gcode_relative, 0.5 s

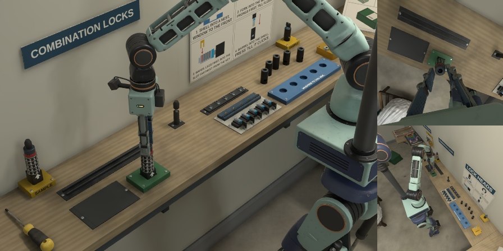R 375 440 129, 0 -1 -100, 62 -78 1, 37. Base. Camera -614 1270 1154, 57 -56 -60, -71 -71 0

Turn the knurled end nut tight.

G91 G1 X0.1 Y-0.2 Z0.4 A0.0 B0.1 C55.5 S36.8
